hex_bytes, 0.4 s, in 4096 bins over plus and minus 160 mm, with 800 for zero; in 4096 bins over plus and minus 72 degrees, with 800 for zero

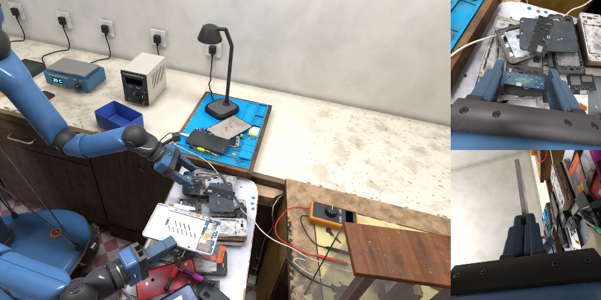R -85 703 428, 79 2 61, -4 100 1, 6. L -60 759 722, 76 65 -7, -10 0 -100, 64. Camera 838, 5 66 75, 100 -8 0

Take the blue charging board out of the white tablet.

800800800800800800FEA7798109358008008005CB
